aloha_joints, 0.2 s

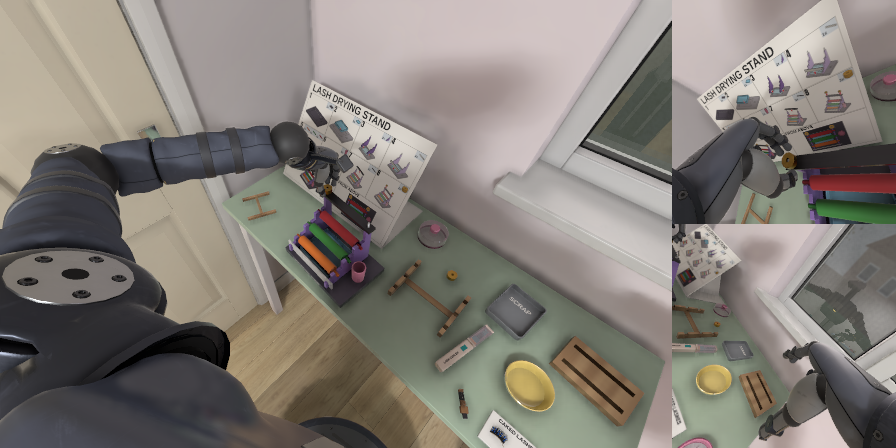R joints -51 53 36 138 58 -37 2, 378 -329 229, 32 12 -94, 88 32 34, 96, tips 15 -12 123, 24 105 125, 7 107 126, -10 40 66, -21 39 60. L joints 47 66 -60 104 42 -58 53, 556 356 168, 1 -1 -100, -99 -14 -1, 29, tips 15 -25 124, 24 -69 126, 6 -69 125, -10 -40 66, -21 -39 59. Torso joints 798. Base. Head 33 51. Camera 113 41 703, 52 34 -78, 54 -84 0
[0.813, 1.149, -1.051, 1.823, 0.740, -1.008, 0.927, 0.30, 0.015, -0.025, 0.124, 0.024, -0.069, 0.126, 0.006, -0.069, 0.125, -0.010, -0.040, 0.066, -0.021, -0.039, 0.059, -0.891, 0.923, 0.630, 2.416, 1.015, -0.638, 0.036, 1.00, 0.015, -0.012, 0.123, 0.024, 0.105, 0.125, 0.007, 0.107, 0.126, -0.010, 0.040, 0.066, -0.021, 0.039, 0.060, 0.798, 0.000, 0.000, 0.000, 0.575, 0.898]

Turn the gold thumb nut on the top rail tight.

[0.807, 1.029, -1.015, 1.831, 0.556, -1.360, 1.353, 0.30, 0.015, -0.026, 0.124, 0.024, -0.068, 0.126, 0.006, -0.069, 0.125, -0.010, -0.040, 0.066, -0.021, -0.039, 0.059, -0.891, 0.924, 0.630, 2.415, 1.015, -0.638, 0.036, 1.00, 0.015, -0.012, 0.123, 0.024, 0.106, 0.124, 0.007, 0.107, 0.126, -0.010, 0.040, 0.065, -0.021, 0.039, 0.059, 0.798, 0.000, 0.000, 0.000, 0.572, 0.899]
